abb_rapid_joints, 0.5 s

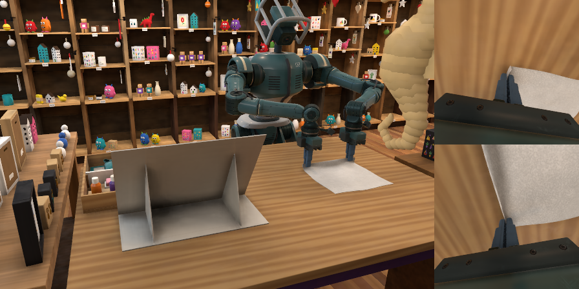R joints 76 25 -86 81 -102 87 -32, 514 -101 25, 0 0 -100, 100 -2 0, 2. L joints 78 24 -87 81 -101 85 144, 518 98 25, 1 -1 -100, 100 -4 1, 2. Torso joints 304. Base. Camera 1626 -850 560, -90 30 -33, 32 95 -1
T_ROB_R: MoveAbsJ [76.5,24.6,-85.6,81.5,-102.3,86.9,-32.0], vmax, fine, tool0;
T_ROB_R: g_MoveTo 2.3;
T_ROB_L: MoveAbsJ [77.9,24.4,-87.5,80.6,-100.6,84.8,144.4], vmax, fine, tool0;
T_ROB_L: g_MoveTo 2.4;
Set_torso [304.4];
Set_base [0.0,0.0,0.0];

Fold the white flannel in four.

T_ROB_R: MoveAbsJ [74.9,31.0,-86.2,100.3,-103.2,88.8,-19.7], vmax, fine, tool0;
T_ROB_R: g_MoveTo 0.0;
T_ROB_L: MoveAbsJ [76.4,31.5,-88.0,100.3,-102.1,86.5,156.2], vmax, fine, tool0;
T_ROB_L: g_MoveTo 0.0;
Set_base [0.0,-0.2,0.0];
